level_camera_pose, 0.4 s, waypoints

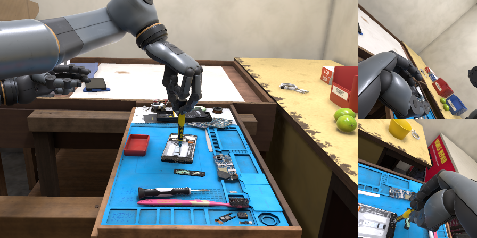R 13 221 659, 1 100 -3, 91 -2 -42, 4, tips 16 35 123, 24 57 124, 6 54 125, -14 43 56. L -221 193 743, 100 2 -6, -6 5 -100, 43, tips 17 -17 124, 26 -76 125, 6 -76 125, -13 -40 67. Camera 353, 1 36 93, 100 -3 0
R503555415501600497591498458004t500500500i500500500m500500500r500500500 L445548436600502494494505400043t500500500i500500500m500500500r500500500

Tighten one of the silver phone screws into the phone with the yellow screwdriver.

R503555415503600498589498545000t501510497i500493497m500495498
